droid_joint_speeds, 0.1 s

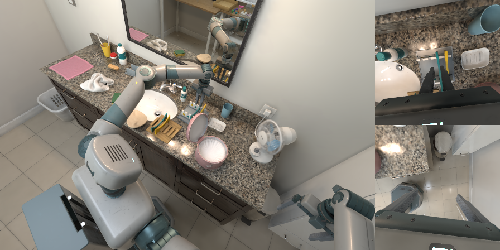R joints -15 129 14 96 127 -83 14, 510 -514 252, 0 0 -100, 0 -100 0, 128. L joints 106 28 -104 63 105 -91 49, 753 253 122, -1 2 -100, 27 -96 -2, 20. Torso joints 621. Base. Camera 62 -258 984, 47 39 -80, 74 -67 10

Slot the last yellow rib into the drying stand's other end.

[-0.01, 0.00, 0.00, -0.01, 0.00, 0.00, -0.01, 0.00, 0.14, 0.51, 0.03, 1.05, -0.03, 0.04, 0.54, 0.84, 0.001, 0.000, 0.000, 0.00]
